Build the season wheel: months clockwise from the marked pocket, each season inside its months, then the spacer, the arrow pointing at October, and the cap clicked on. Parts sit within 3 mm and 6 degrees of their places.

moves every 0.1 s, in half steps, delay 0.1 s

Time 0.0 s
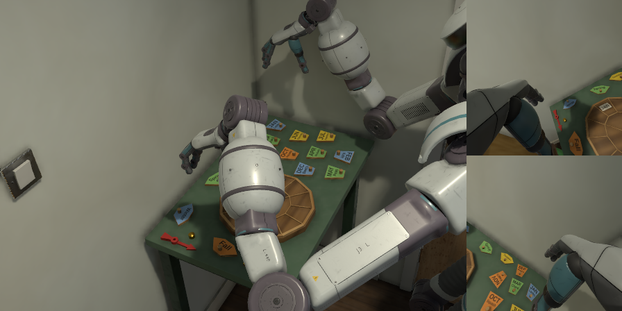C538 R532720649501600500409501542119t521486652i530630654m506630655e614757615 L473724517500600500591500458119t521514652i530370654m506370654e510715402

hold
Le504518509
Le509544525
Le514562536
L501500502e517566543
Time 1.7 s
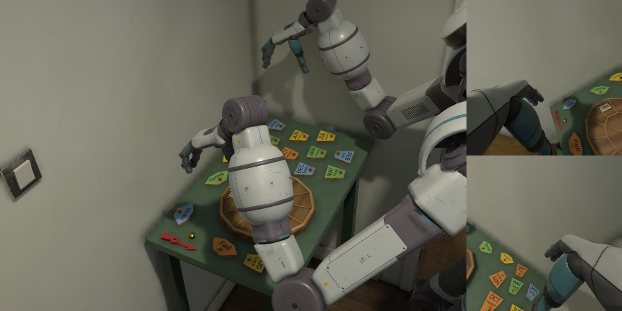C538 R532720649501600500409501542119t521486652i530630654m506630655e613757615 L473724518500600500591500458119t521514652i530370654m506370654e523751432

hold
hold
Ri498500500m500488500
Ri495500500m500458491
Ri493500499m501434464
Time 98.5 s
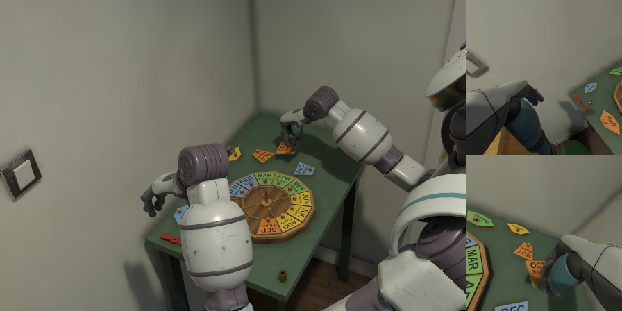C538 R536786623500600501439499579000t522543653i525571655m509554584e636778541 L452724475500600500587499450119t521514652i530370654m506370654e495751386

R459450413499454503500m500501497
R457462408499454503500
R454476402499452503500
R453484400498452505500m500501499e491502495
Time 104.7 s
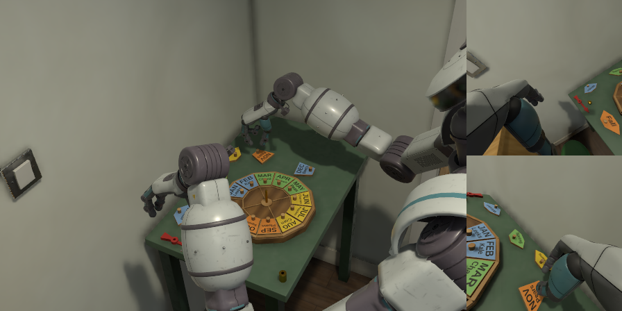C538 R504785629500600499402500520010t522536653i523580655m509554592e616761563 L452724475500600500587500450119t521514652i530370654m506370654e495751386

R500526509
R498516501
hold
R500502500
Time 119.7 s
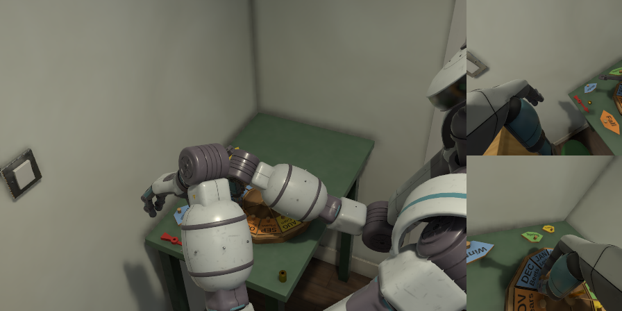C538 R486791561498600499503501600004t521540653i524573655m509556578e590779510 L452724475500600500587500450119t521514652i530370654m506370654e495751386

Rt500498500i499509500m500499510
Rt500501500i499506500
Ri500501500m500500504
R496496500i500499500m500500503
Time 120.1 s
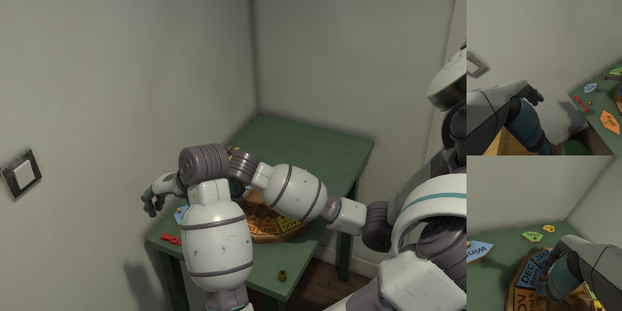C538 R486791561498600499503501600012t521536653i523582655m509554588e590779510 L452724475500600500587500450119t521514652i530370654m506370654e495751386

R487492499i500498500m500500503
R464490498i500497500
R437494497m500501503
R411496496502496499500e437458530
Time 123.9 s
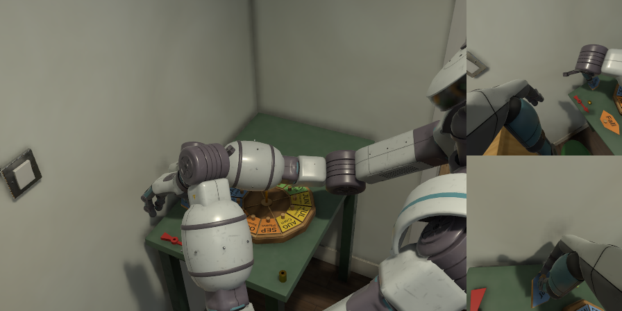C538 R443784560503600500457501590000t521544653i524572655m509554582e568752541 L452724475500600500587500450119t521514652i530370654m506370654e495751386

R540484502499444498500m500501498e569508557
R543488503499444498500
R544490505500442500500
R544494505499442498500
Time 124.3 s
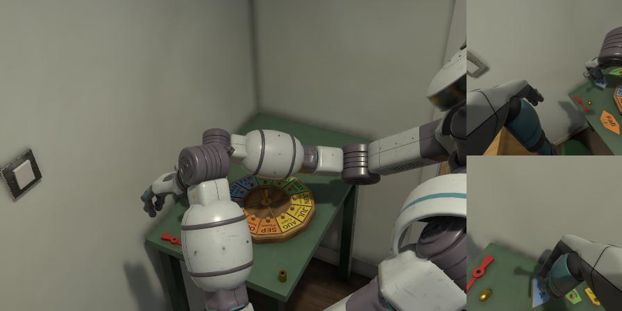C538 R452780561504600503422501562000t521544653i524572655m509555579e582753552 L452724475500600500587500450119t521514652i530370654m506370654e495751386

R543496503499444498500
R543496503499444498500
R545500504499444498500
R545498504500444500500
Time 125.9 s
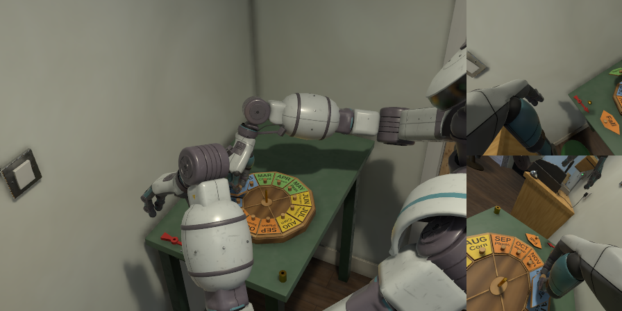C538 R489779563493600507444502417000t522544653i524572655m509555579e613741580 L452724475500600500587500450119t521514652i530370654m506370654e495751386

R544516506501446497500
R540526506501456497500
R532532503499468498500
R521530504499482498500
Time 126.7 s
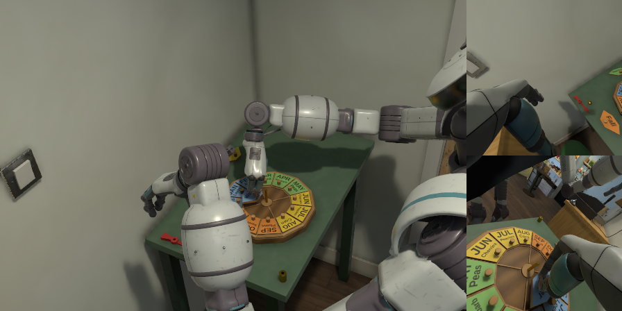C538 R501786564491600503487502401000t522544653i524572655m509555579e614740580 L452724475500600500587500450119t521514652i530370654m506370654e495751386

hold
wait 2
R502506504501498497500
R503512507501496493500
R501514506
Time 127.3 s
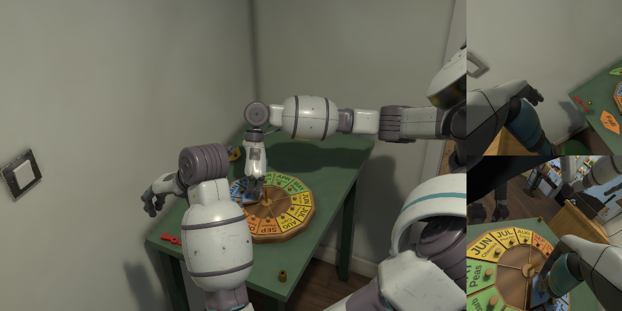C538 R501787565491600504487502401000t522544653i524572655m509555579e613740580 L452724475500600500587500450119t521514652i530370654m506370654e495751386

R498512501
R502508499
R505502498499500498500
R502500499498500495500
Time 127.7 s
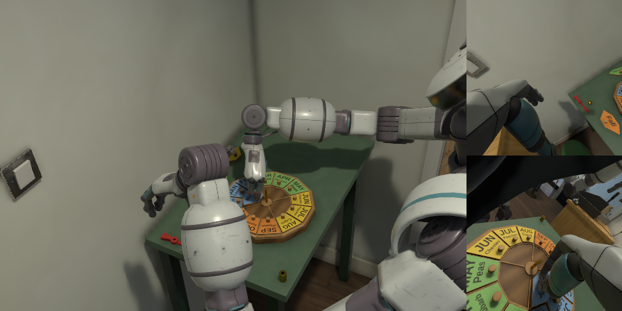C538 R501789565494600504489503401000t522544653i524572655m509555579e612740580 L452724475500600500587499450119t521514652i530370654m506370654e495751386

R498502501494500492500t501510497i501490497
R495506502492500486500t501503499i501497499
R493508503492500486500t501500500i500501500
R495504502496500491500t501499500
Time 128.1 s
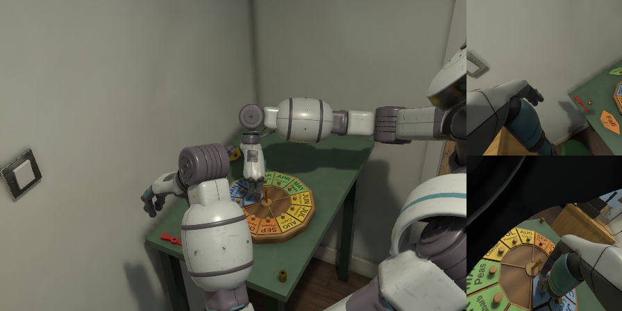C538 R502790565500600500489500401000t521544653i524573655m509555579e608740579 L452724475500600500587500450119t521514652i530370654m506370654e495751386

R498500501498500496500t500499500
Rt500498500i500500499
Rt500497500i499502500
R500502500t500494500i499506500m500499503
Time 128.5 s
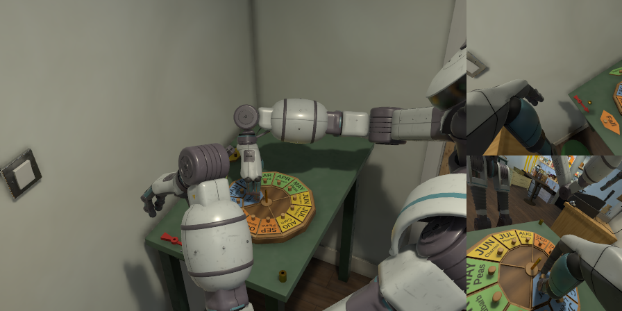C538 R501790565504600497488498401003t522542653i524574655m509555579e605740578 L452724475500600500587500450119t521514652i530370654m506370654e495751386

Rm500500505
Ri500503500m500497507
Rt500497500m500499508
Rm500501505
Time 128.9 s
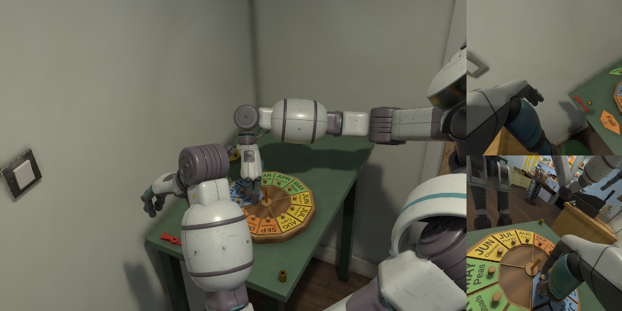C538 R501790565504600497488498401009t522538653i523580655m509555582e605740578 L452724475500600500587500450119t521514652i530370654m506370654e495751386

Rt500497501m500502504
R500498500m500500503
R500494500m499500503
R500486500t500499500m499500503
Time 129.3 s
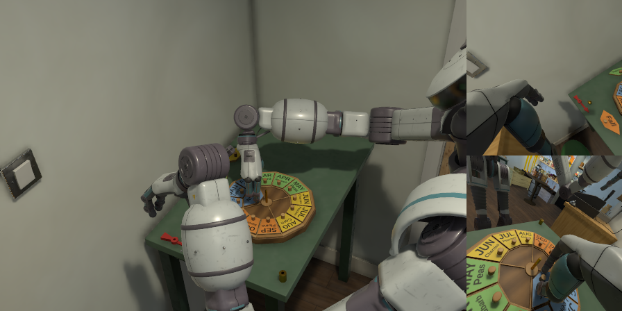C538 R501790565504600497488498401011t521535653i524580655m509554590e605740578 L452724475500600500587500450119t521514652i530370654m506370654e495751386

R500478500t500502500
R500474500m500500501
R500476500
R500482500
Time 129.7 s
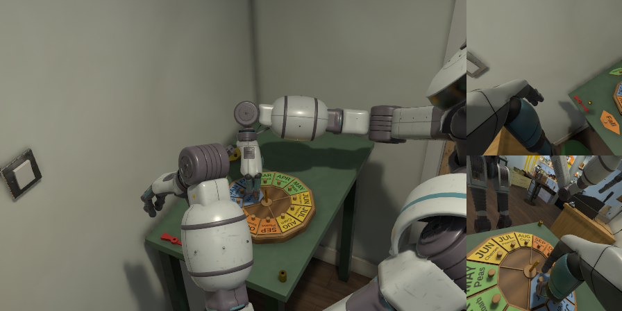C538 R501786565504600497489498401011t522536654i524580655m508554593e606739579 L452724475500600500587500450119t521514652i530370654m506370654e495751386

hold
hold
Re500492504
Re501480513
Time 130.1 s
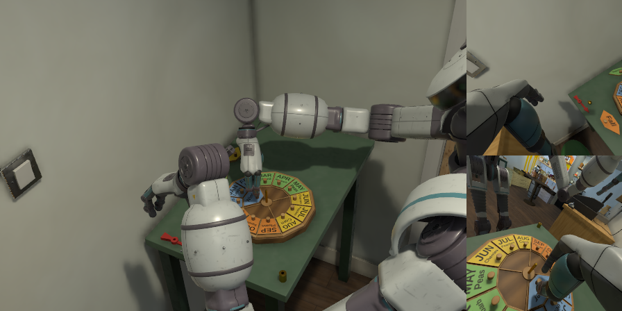C538 R501784565504600497488498401010t522536654i524580655m508554593e605738579 L452724475500600500587500450119t521514652i530370654m506370654e495751386

Re504466523
Re504458529
Re502454530
Re501454528
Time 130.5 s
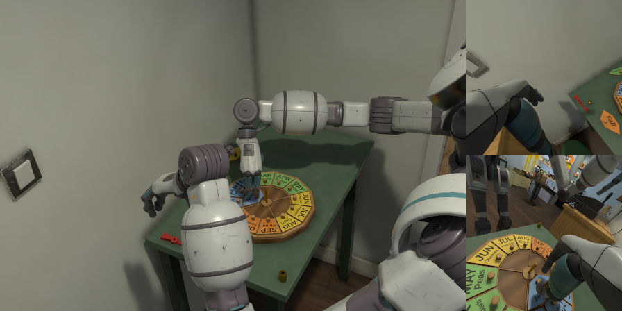C538 R501784565504600498489498401010t522536654i524580655m508554593e606732584 L452724475500600500587499450119t521514652i530370654m506370654e495751386

Re501452526
Re500452524
Re498464516
hold
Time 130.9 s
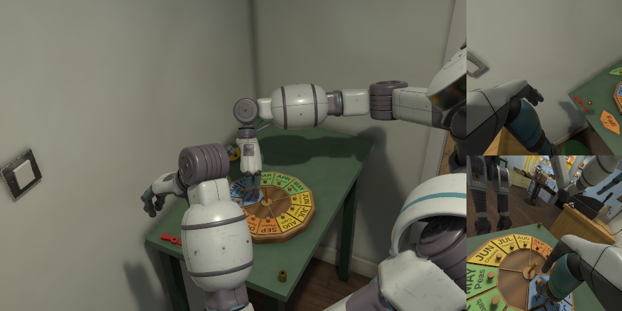C538 R501784565504600498488498401010t522536654i524580655m508554593e606721589 L452724475500600500587500450119t521514652i530370654m506370654e495751386

hold
hold
R495496504
R488490512500502500500
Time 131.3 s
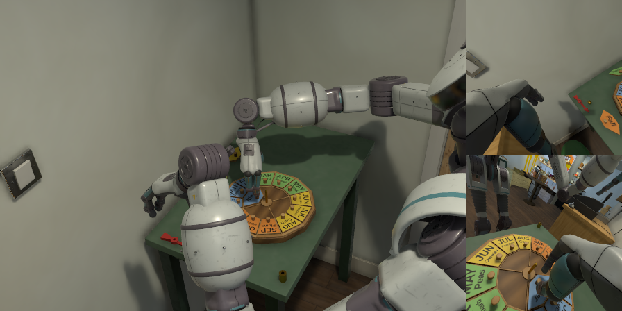C538 R501784565504600497488498401010t522536654i524580655m508554593e606720590 L452724475500600500587499450119t521514652i530370654m506370654e495751386

R473492527500516500500
R461496539500532500500
R458498543501544502500e504494505
R461498539503550501500
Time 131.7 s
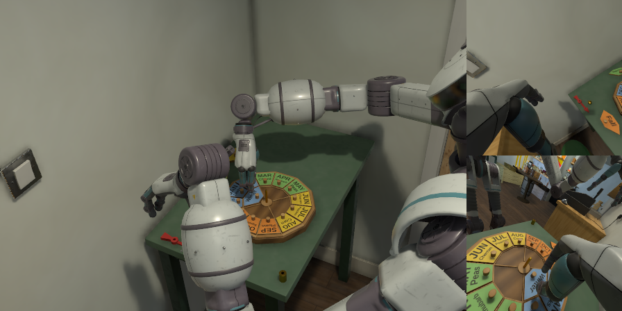C538 R496783570504600497477498403010t522536654i524580655m508554593e604719589 L452724475500600500587500450119t521514652i530370654m506370654e495751386

R464498538503554503500
R465498535502554504500
R465500535502554504500
R464500536502554504500
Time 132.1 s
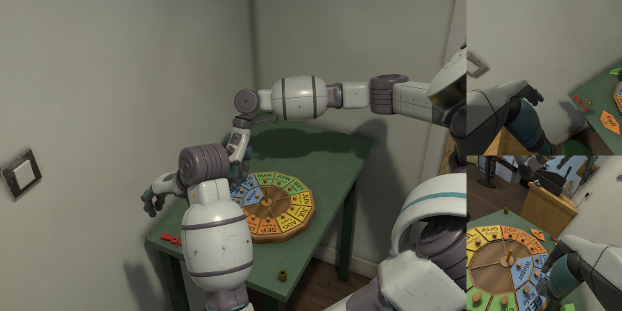C538 R488782579503600497443499418010t522536654i524580655m508554593e607719591 L452724475500600500587500450119t521514652i530370654m506370654e495751386

R464502536503554503500e517492510
R464502536503554503500
R464504536503554503500
R464506536503554503500
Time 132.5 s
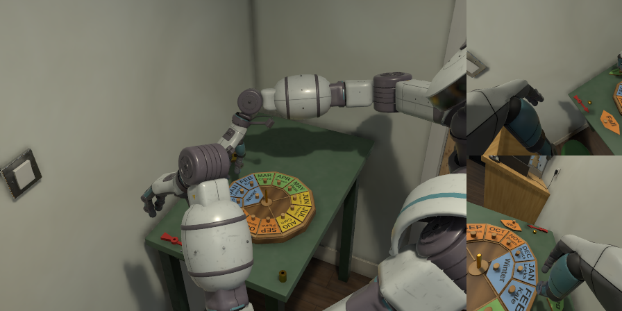C538 R481783586501600498419500442010t522536654i524580655m508554593e610718592 L452724475500600500587500450119t521514652i530370654m506370654e495751386

R463510534503554501500
R463516534503552501500
R467526530503540503500
R475534522503526503500e486506493
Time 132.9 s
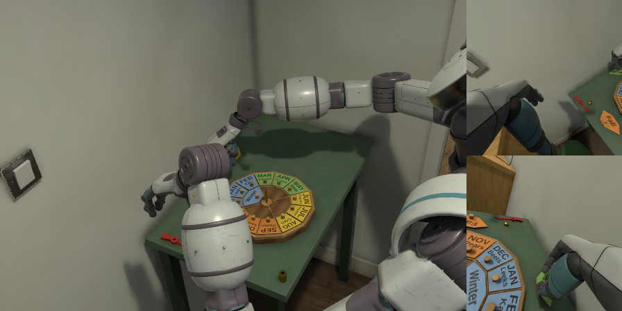C538 R474785593501600498403501477010t522536654i524580655m508554593e608718591 L452724475500600500587500450119t521514652i530370654m506370654e495751386

R486528513503514501500
R494516505
R500510500
hold
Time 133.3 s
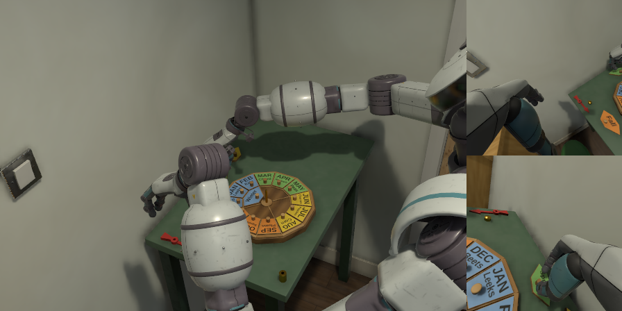C538 R469791598500600500400500494010t522536654i524580655m508554593e606719590 L452724475500600500587500450119t521514652i530370654m506370654e495751386

hold
hold
hold
R501512502
R500522504499500503500t500502500i500499500
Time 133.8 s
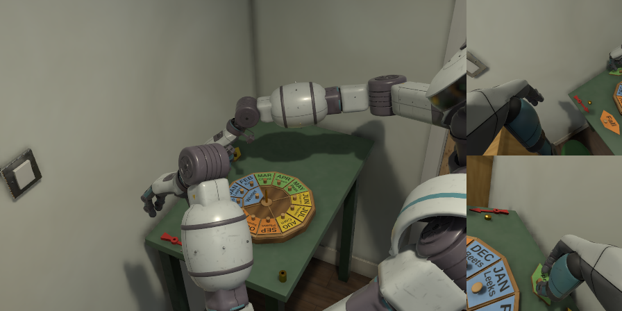C538 R469791598500600500400500494010t522536654i524580655m508554593e606719590 L452724475500600500587500450119t521514652i530370654m506370654e495751386

R500526504t500506500i500496500
R499520503i500496500
R500514500t500506500i500496500
R502508499t500505499i501496500
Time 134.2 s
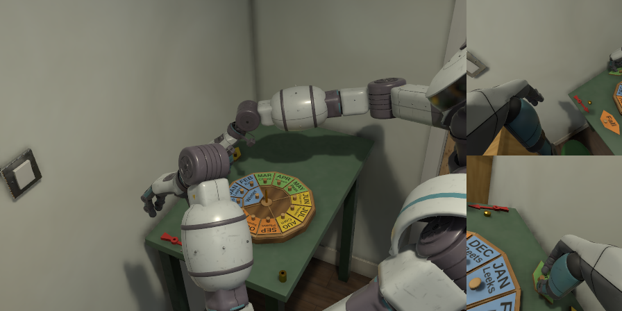C538 R469796598499600500400499494004t522541654i524577655m508554593e606721589 L452724475500600500587500450119t521514652i530370654m506370654e495751386

Rt500506499i501495500
R500504500t500501500i500499500
Rt500505498i500495498m500500499
Rt501510496i501490496m500499496
R500502500t501514495i502486495
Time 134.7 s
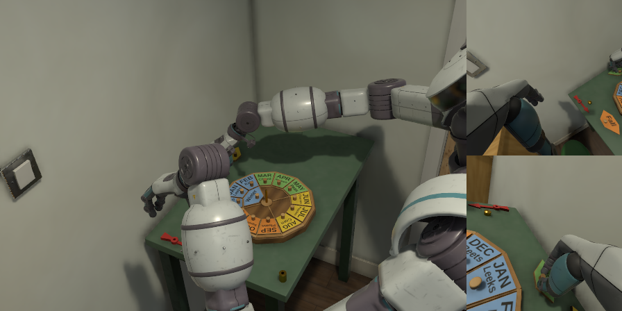C538 R469796598499600500400499494000t522544653i524574655m508554593e606722589 L452724475500600500587500450119t521514652i530370654m506370654e495751386

R500488500m500500496
R504470498500504500500m500500496
R512442492503520501500m500500496
R525426482503534501500t502513496m500500496
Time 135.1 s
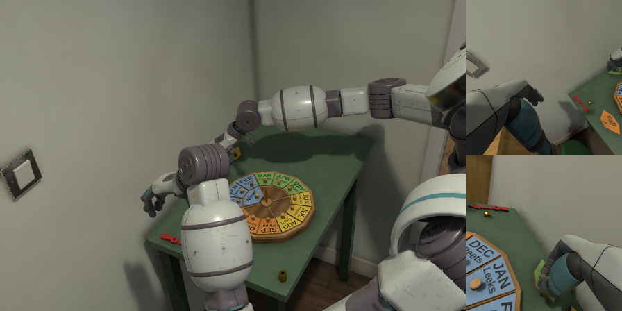C538 R469794598499600500400499495000t521545653i524573654m508554587e606721590 L452724475500600500587499450119t521514652i530370654m506370654e495751386

R543428470503546503500e559488520
R557442461503552503500m500500496
R566462453503556503500
R571474448505556502500m500500497
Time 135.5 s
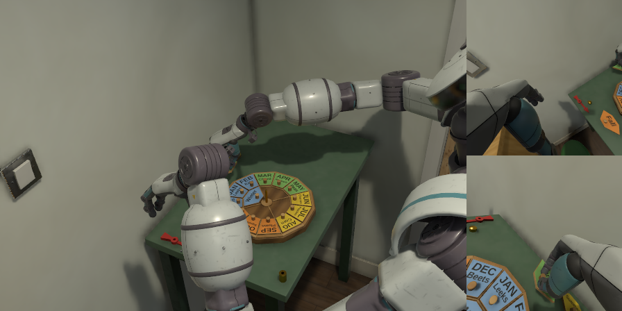C538 R478780593498600503403497526000t521545653i524573654m508554583e618718594 L452724475500600500587499450119t521514652i530370654m506370654e495751386

R575490447505556502500m500501498
R575496447505556502500
R575504447506556499500m500502498e508528488
R575510447505556498500e495530485
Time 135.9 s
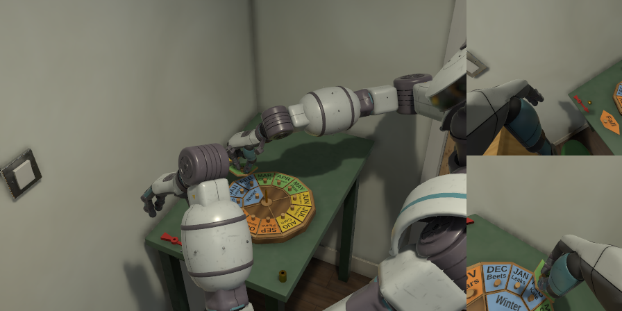C538 R493776582497600507422493562000t521545653i524573654m508555580e627722593 L452724475500600500587499450119t521514652i530370654m506370654e495751386

R574520445505556496500e487538480
R569530449505552496500e481546473
R553540461505538496500e485542476
R532542475502524495500e491532480
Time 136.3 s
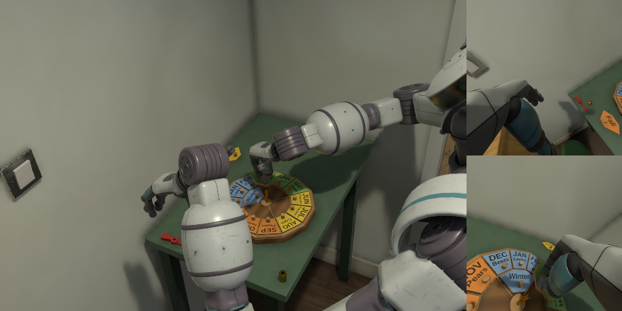C538 R509779571500599511452490587000t521545653i524573654m509556578e627730589 L452724475500600500587499450119t521514652i530370654m506370654e495751386

R516536486e494520487
R505524496e497510493
R504516498e498506496
Re497502499
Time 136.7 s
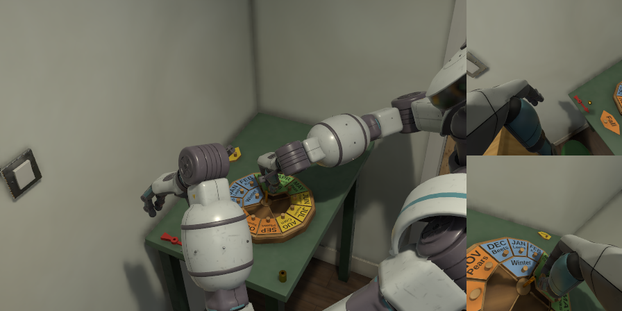C538 R513786568503599512461490592000t521545653i524573654m509556578e626734586 L452724475500600500587499450119t521514652i530370654m506370654e495751386

R500500500
hold
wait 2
R500506500498496496500
R501512502496494495500
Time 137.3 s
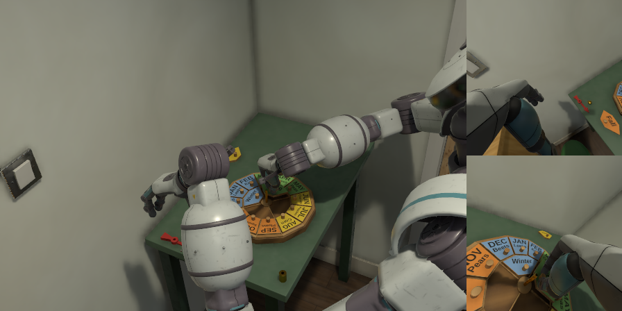C538 R514786568504599512461490592000t521545653i524573654m509556578e626735586 L452724475500600500587500450119t521514652i530370654m506370654e495751386

R501514502497494497500
R501512502499498498500
R499506498
R498502496498500501500
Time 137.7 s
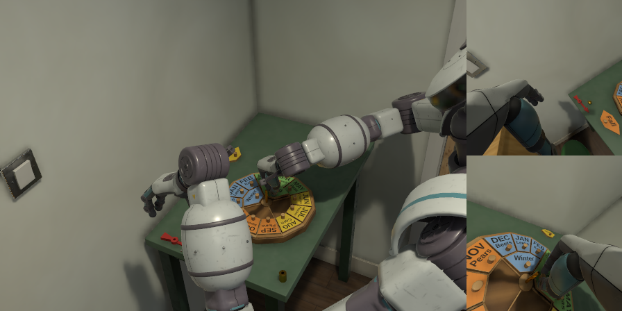C538 R514789568506599510458493590000t521545653i524573654m509556578e626735586 L452724475500600500587500450119t521514652i530370654m506370654e495751386

R498502496495500502500
R500502500490500507500t502510497i502490497
R504504505486500508500t501503499i501497499
R505508506486500508500t500499500i500501500
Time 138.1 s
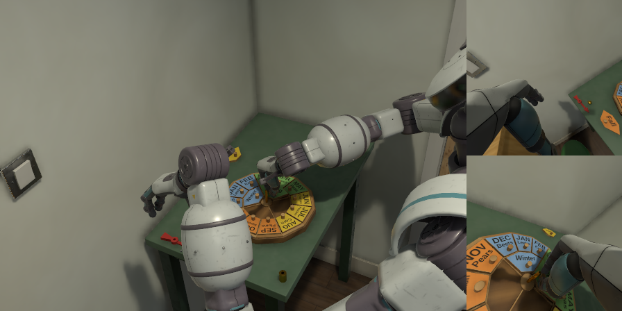C538 R513789567504600507458495591000t521545653i524573654m509556578e628735587 L452724475500600500587500450119t521514652i530370654m506370654e495751386

R502506505492500506500
R501502502t500499500
R500500500498500501500t500499500i499501500
Rt500497500i499503500
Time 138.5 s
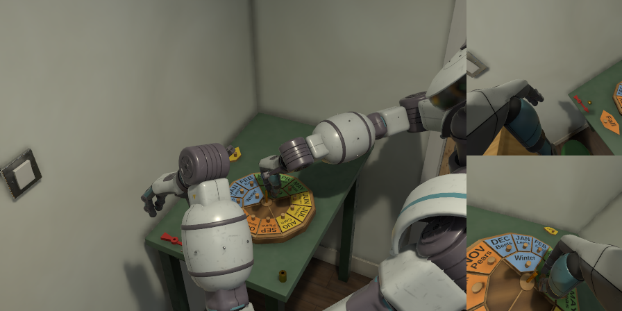C538 R514790568499600500458499591002t521543653i524575655m509556578e632734587 L452724475500600500587500450119t521514652i530370654m506370654e495751386

Rt500496500i499504500
Rt500497500
Ri499503500
hold
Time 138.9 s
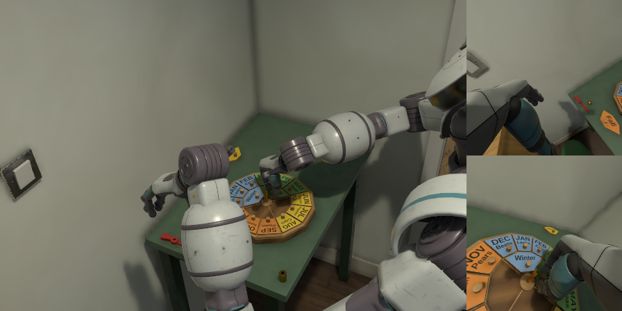C538 R514790568499600500458500591008t521540653i523579655m509556578e632734587 L452724475500600500587500450119t521514652i530370654m506370654e495751386

R501500502i500500499
Ri500499500
Rt500498500m500499504
hold
Rt500498500m500499509
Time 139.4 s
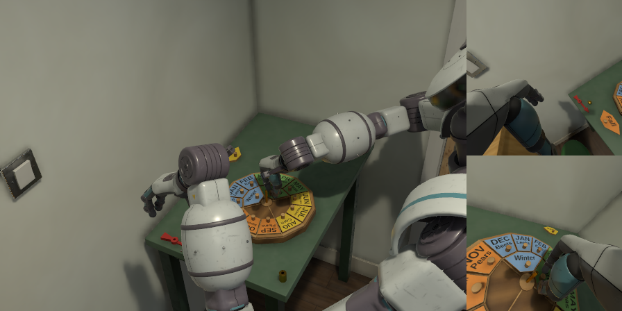C538 R514790568499600500458500591008t521539653i523579655m509556579e633734587 L452724475500600500587500450119t521514652i530370654m506370654e495751386

R499494503m500499507
R497482503m500500506e496486506
R491470519501500497500
R478462543502500495500m500500503
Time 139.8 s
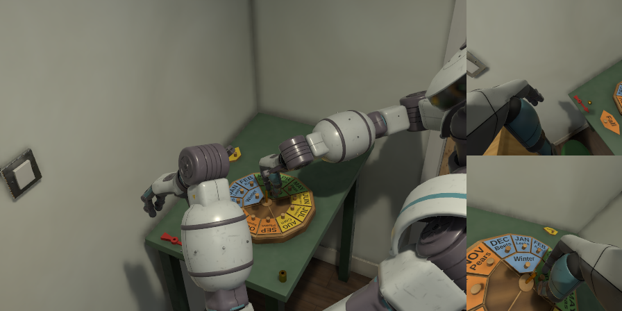C538 R514789569499600500458500591009t521537653i523579655m509554588e632733588 L452724475500600500587500450119t521514652i530370654m506370654e495751386

R464472566503498492500
R452480585506498489500m500500502
R450492595507500486500i500501500m500500502e452480506
R448496595508500488500e450480505
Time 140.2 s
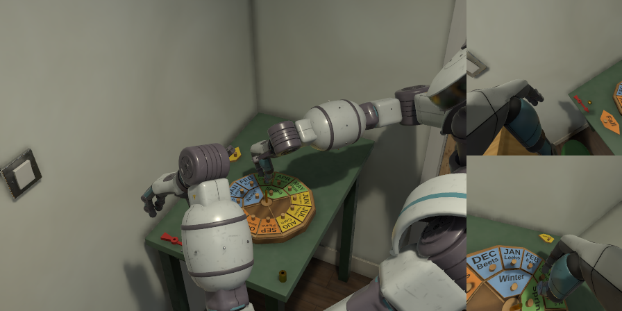C538 R507783582505600502458500591009t521537653i523579655m509554591e626729589 L452724475500600500587500450119t521514652i530370654m506370654e495751386

R450500595508498488500e448482501
R451500596508498488500e446484498
R448500595508498488500e440484494
R448506595508500488500e437486491
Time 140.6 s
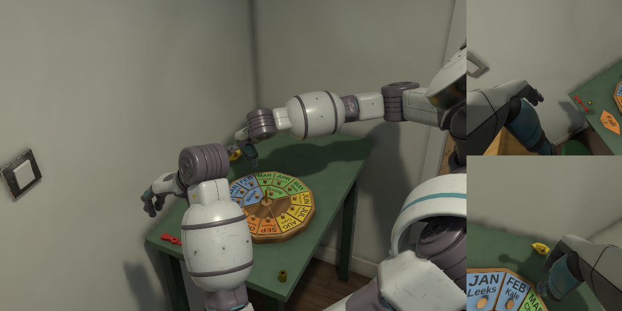C538 R497782602515599507457501590009t521537653i523580655m509554593e615725590 L452724475500600500587500450119t521514652i530370654m506370654e495751386

R448514594509500490500e434486486
R449520593509498490500
R458524578507498492500
R474532553505498496500
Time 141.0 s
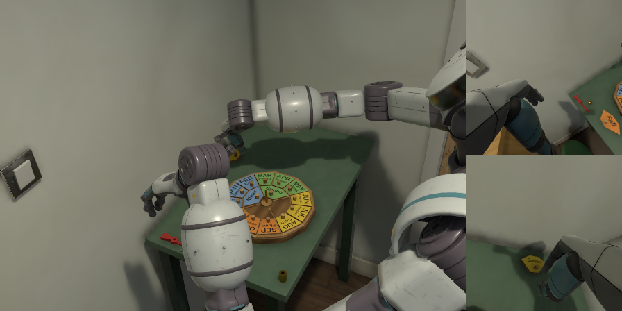C538 R487784623525596511457501590010t521537653i523580655m509554593e600722587 L452724475500600500587500450119t521514652i530370654m506370654e495751386

R484530529
R492520512
R499514503503500501500
R500508500
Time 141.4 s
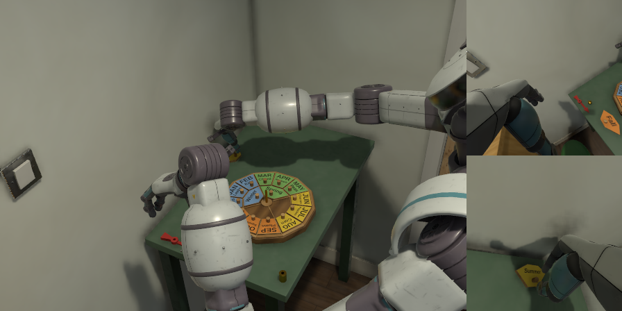C538 R483790631527596512456501590010t521537653i523580655m509554593e594722584 L452724475500600500587500450119t521514652i530370654m506370654e495751386

hold
hold
hold
hold
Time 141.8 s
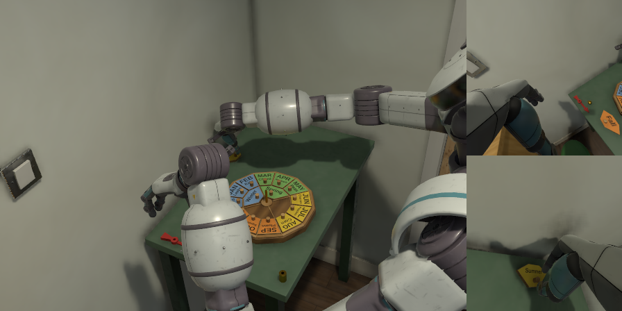C538 R483791631527595513457500590010t521537653i523580655m509554593e594723583 L452724475500600500587500450119t521514652i530370654m506370654e495751386

R501512502499500498500
R501522502i500499500
R500526500501500497500t500504500i500496500
R501522502
R500516500500500500500i500496500
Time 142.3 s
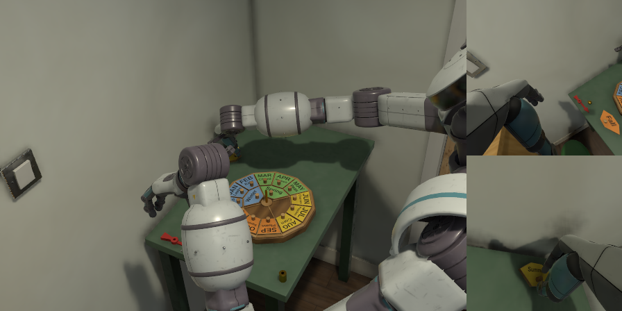C538 R483794631528595513456501590009t521537653i523579655m509554593e593724582 L452724475500600500587500450119t521514652i530370654m506370654e495751386

R502508499t500503500i500496500
Ri500496500
Rt501503500i501495500
Rt501498500i501494500
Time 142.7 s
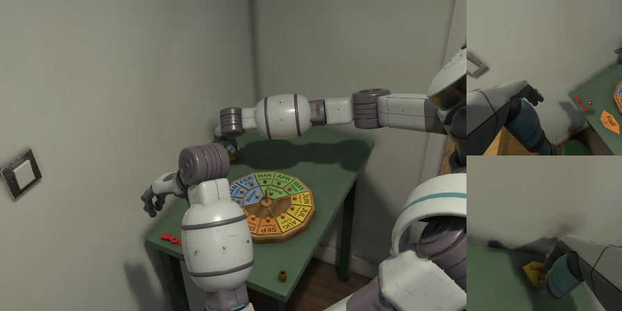C538 R483796631528595513457500590002t521542653i524575655m509554593e592725582 L452724475500600500587500450119t521514652i530370654m506370654e495751386

Rt500498500i501494500
R500502500t500505499i501495498m500500499
R502490499500498500500t501511498i502490496m500500496
R501472497500494500500t501515496i502487495
